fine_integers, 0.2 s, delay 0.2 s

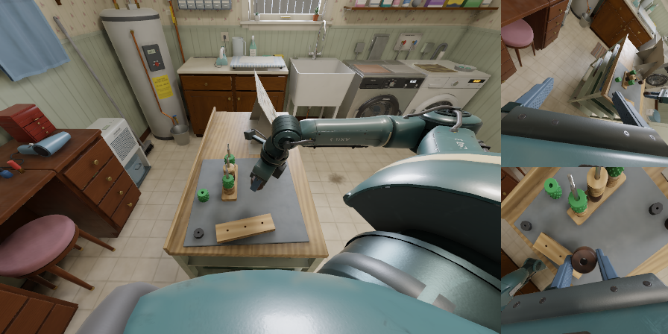R 395 -260 153, 26 14 -95, 49 -87 0, 42. L 355 413 347, 65 -41 -64, -23 -91 35, 110. Base. Head -32 44. Camera 98 -44 573, 61 -38 -70, -54 -84 0
39461,-25991,15299,-29353,-7681,-4467,4173,35456,41331,34657,25175,-1135,10236,11000,0,0,0,-5662,7712

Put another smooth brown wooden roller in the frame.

46140,-22612,19346,-29623,-7067,-4545,3566,35466,41339,34655,25170,-1139,10237,11000,2,8,1,-5647,7710
